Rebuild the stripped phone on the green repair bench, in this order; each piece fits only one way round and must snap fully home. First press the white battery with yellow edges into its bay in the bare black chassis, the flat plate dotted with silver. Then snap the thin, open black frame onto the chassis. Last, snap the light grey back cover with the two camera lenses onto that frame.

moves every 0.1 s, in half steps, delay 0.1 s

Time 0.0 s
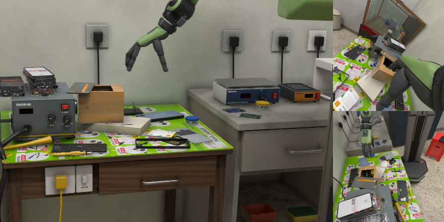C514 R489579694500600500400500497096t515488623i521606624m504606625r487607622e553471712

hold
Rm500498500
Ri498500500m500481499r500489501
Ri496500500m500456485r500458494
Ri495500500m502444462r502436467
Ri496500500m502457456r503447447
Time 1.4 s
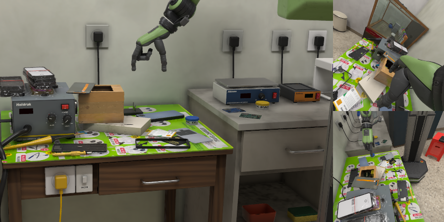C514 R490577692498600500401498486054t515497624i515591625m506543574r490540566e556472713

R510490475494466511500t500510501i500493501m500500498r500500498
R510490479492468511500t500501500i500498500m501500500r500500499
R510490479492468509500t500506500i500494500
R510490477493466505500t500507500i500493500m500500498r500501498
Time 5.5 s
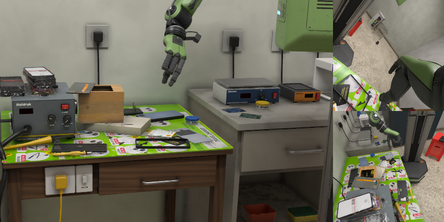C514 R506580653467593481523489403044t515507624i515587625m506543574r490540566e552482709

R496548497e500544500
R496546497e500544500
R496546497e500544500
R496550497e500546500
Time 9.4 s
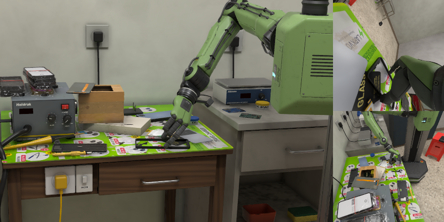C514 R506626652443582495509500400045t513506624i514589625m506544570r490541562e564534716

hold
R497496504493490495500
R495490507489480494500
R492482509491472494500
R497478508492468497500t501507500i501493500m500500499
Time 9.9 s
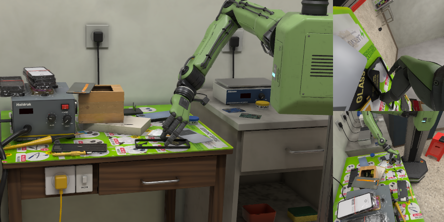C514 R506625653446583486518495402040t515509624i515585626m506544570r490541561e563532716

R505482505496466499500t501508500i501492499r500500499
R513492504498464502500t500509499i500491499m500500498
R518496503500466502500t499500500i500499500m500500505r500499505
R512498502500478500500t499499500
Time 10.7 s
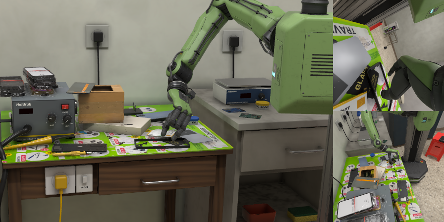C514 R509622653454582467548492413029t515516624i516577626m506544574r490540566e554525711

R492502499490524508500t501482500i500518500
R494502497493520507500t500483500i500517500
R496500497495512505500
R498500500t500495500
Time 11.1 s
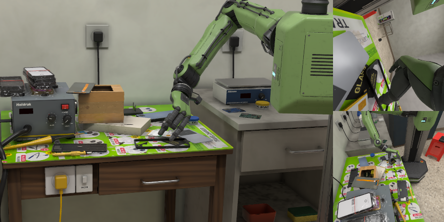C514 R507622653445578470536489407052t515501624i515594626m506544574r490540566e563533716

R500500500500500500500
hold
R500502500500500502500
R500512498500506514500
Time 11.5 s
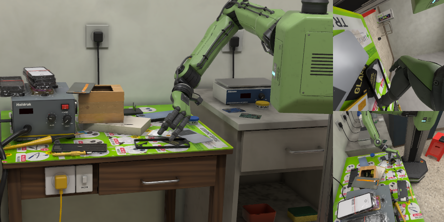C514 R507622653443577470534489407059t515496624i515597626m506544574r490540566e565533716

R503522496500514524500
R505526497502520523500
R503522496505522517500
R501516494508522512500
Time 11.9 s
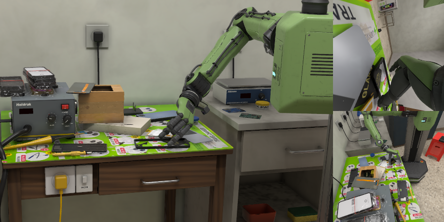C514 R507626653430568478524494403059t515496624i515597626m506544574r490540566e574543719

R501510496509520508500
R500506498506512503500
hold
Rt501504501i500498501
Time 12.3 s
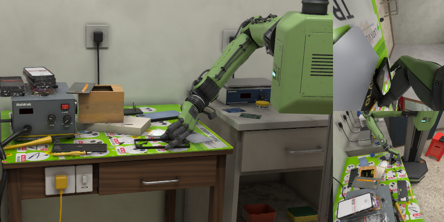C514 R507628653425565490513500401059t514497624i515597626m506544574r490540566e581550719

Rt501508501i501493501m500500498r500500498
Rt501513501i501489501m500500497r500500497
Rt502516501i501485501m500500497
Rm500500497r500500497
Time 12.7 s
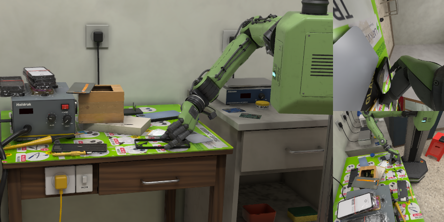C514 R507627652425565490513500401052t513502625i514593626m506544572r490540565e580550719

Rt502507500i501492500m500500497r500500497
Rt502513500i501486500m500500497
Rt503515500i502485500m500500497r500500497
Rt503517499i502483500m500500497
Rm500500497r500501497
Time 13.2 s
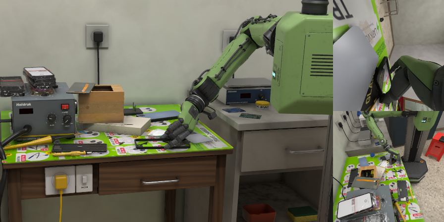C514 R507628652425565490513500401048t513504625i514591626m506544568r490540561e580550719

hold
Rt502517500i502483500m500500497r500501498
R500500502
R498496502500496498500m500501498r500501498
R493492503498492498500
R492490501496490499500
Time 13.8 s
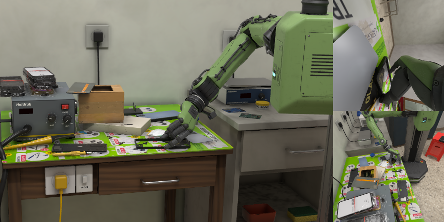C514 R506627652425565489514500401048t514504625i515590626m506544563r490542557e580549719

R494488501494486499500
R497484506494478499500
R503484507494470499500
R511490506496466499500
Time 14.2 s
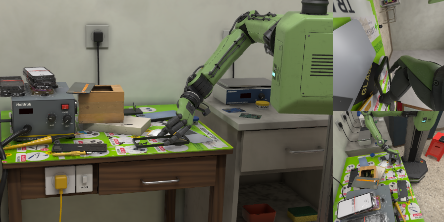C514 R505625653427566480523496403048t514504625i515590626m506545563r490542556e575544719

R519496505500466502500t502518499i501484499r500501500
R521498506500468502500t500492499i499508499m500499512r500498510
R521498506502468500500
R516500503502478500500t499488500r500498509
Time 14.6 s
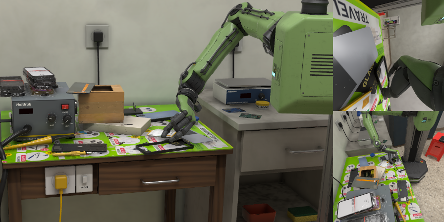C514 R508623653434565462546495411022t516522624i516573625m506545563r490543556e569538718

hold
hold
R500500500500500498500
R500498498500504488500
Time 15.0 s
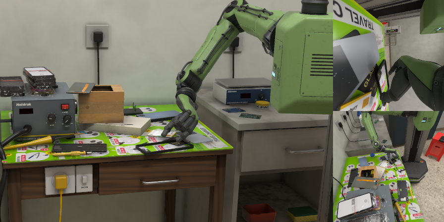C514 R511623654439565454557496418040t515509624i515584625m506544575r490540566e565536717

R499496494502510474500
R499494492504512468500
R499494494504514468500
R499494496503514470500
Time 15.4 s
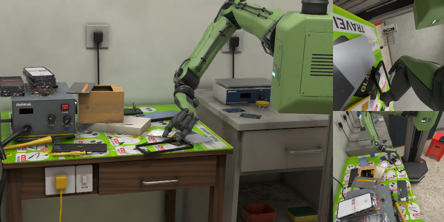C514 R511623653447574459551489415040t515509624i515584625m506544575r490540566e562533715

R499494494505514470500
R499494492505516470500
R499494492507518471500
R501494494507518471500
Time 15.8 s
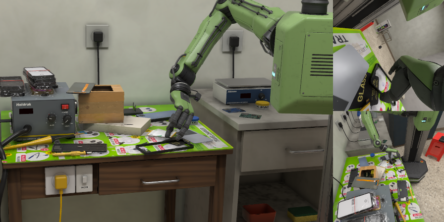C514 R512622652461586467537482409040t515509624i515584625m506544575r490540566e557528713

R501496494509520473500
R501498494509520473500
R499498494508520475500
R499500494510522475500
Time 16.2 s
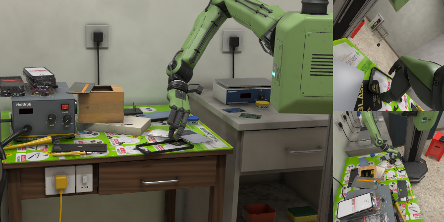C514 R513621651476594477520481404040t515509624i515584625m506544575r490540566e552523710

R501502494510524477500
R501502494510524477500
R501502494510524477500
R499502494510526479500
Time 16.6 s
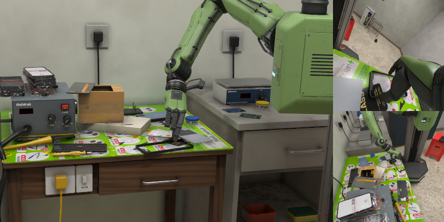C514 R513622650491599487500487401040t515509624i515584625m506544575r490540566e548519707

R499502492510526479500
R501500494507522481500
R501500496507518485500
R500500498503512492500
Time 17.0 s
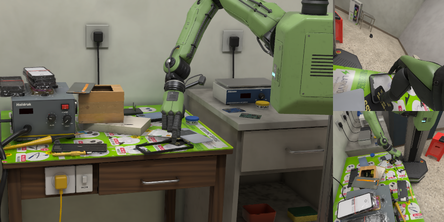C514 R514622649505600494480495402040t515509624i515584625m506544575r490540566e544516703

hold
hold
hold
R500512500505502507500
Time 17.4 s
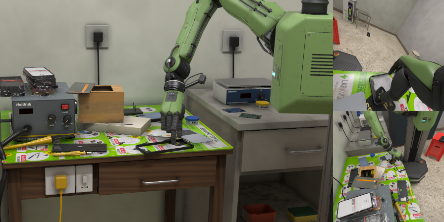C514 R514622649508600495475497403040t515509624i515584625m506544575r490540566e543515702

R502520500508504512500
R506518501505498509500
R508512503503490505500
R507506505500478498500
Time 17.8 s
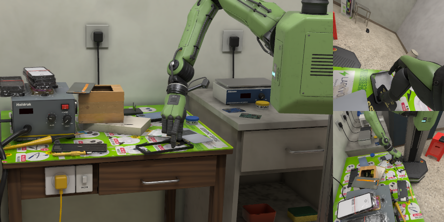C514 R514625649502600499474499403040t515509624i515584625m506544575r490540566e544517703

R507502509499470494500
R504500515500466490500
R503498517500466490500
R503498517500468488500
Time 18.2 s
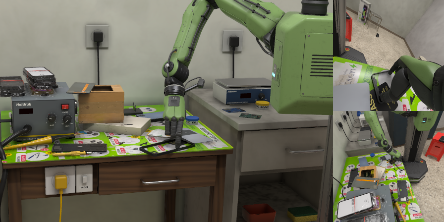C514 R516626651506600499494500400040t515509624i515584625m506544575r490540566e538516699

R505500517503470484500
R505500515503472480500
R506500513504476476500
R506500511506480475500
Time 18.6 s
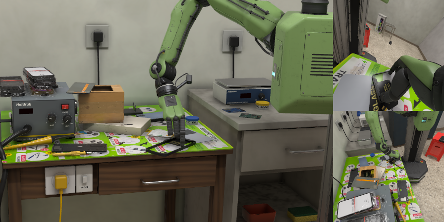C514 R517626655517599503517500401040t515509624i515584625m506544575r490540566e529514691

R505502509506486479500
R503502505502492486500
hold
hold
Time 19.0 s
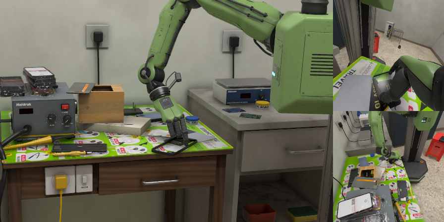C514 R519626657530595509528500404040t515509624i515584625m506544575r490540566e522516683

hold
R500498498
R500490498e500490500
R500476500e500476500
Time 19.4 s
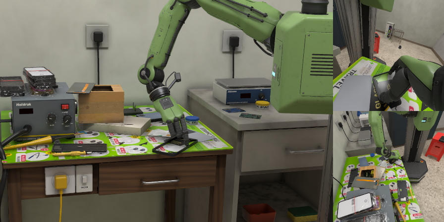C514 R519626657531595509528500404040t515509624i515584625m506544575r490540566e522516682

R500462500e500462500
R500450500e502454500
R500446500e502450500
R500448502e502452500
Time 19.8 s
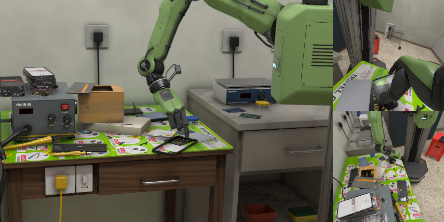C514 R519620657531595509528499404040t515509624i515584625m506544575r490540566e522509682

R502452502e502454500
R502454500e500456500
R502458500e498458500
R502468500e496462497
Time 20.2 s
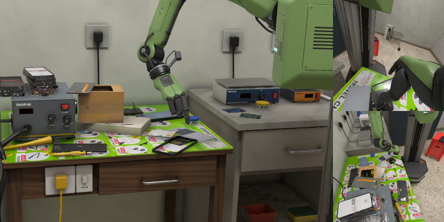C514 R519607657531595508528499404040t515509624i515584625m506544575r490540566e522498683

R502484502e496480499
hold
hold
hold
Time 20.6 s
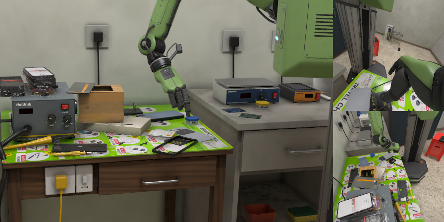C514 R519603658531595509528500404040t515509624i515584625m506544575r490540566e522494683

hold
R498504500501508506500t500499500i500502500
R498512502500516512500t500494500i500506500
R497518506499524516500
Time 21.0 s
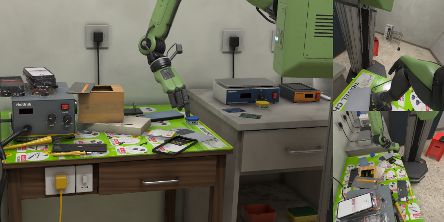C514 R519604657530595508526500403040t515509624i515584625m506544575r490540566e523494684

R495520507501528518500
R493520507501528520500
R493520507500528522500
R493520507500530522500
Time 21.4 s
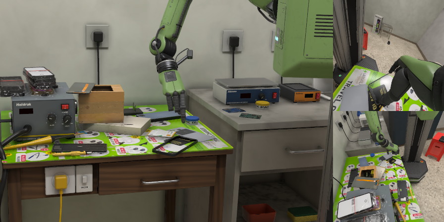C514 R517608659518598504507503400048t515503624i515590625m506544575r490540566e531496694

R493518507501530520500
R493516507501530518500
R493516507501530518500
R493514507502530521500
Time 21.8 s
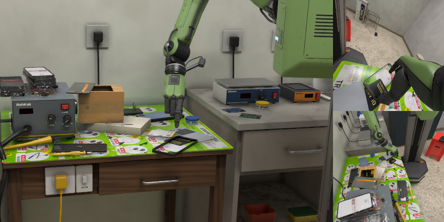C514 R515612660503600502484502401048t515503624i515590625m506544575r490540566e542500704

R495512507503530519500
R495510507501530518500
R497508508501530518500
R496508510503530517500
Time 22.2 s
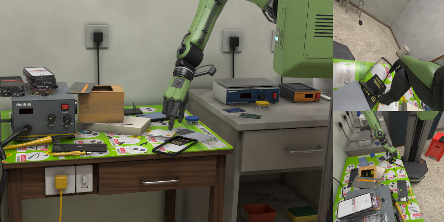C514 R513615662491600503464500407048t515503624i515590625m506544575r490540566e555507712

R496504511503530517500
R496502510503532517500
R498502510504532515500
R500502512504532515500
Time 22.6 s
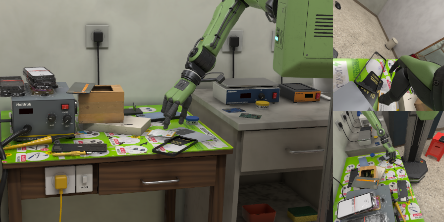C514 R512616664480598508444496417048t515503624i515590625m506544575r490540566e569517718

R498500514504532515500
R498496514504532513500
R500498514504534511500
R500498514504534511500
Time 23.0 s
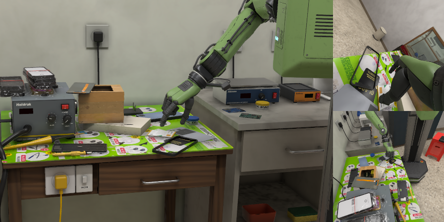C514 R511616667473595517426491433048t515503624i515590625m506544575r490540566e584530719

R498496514504534511500
R498496514505534509500
R496498513503534507500
R494500513503536505500
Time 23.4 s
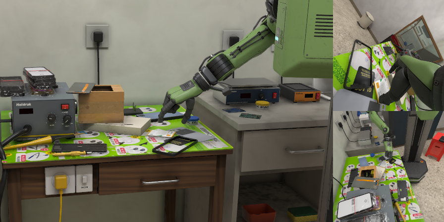C514 R511615671472592528411486456048t515503624i515590625m506544575r490540566e598547715

R492500513504536503500
R488500512502536500500
R484500511500534498500
R482504511499534494500
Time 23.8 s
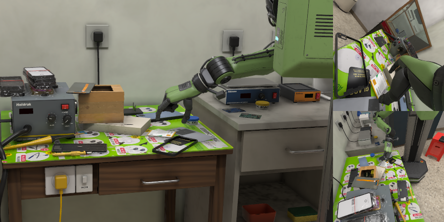C514 R510615674477591535404484478048t515503624i515590625m506544575r490540566e605567703

R478508510497534491500
R476510508496534489500
R474512508494532487500
R477510504494526487500
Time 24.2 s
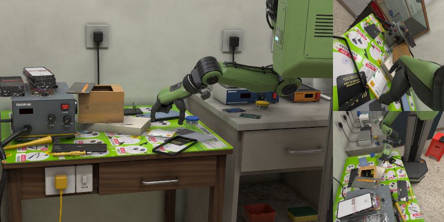C514 R507617676491592538401489503048t515503624i515590625m506544575r490540566e600585689

R480508501494520487500
hold
R496500501
hold
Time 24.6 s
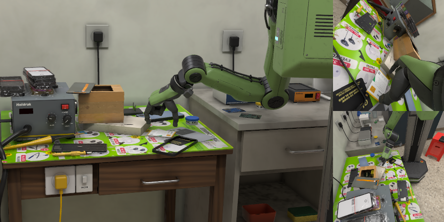C514 R502619677507594533402500521048t515503624i515590625m506544575r490540566e590592680

R500498502500500500500
hold
R500500500
R502504500
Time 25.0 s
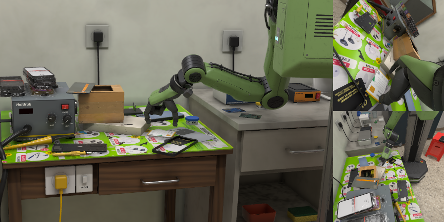C514 R502619677507594534402500521048t515503624i515590625m506544575r490540566e590592680

R502520500498500502500
R500534500496502501500
R500534500496502501500
R500524500498500502500
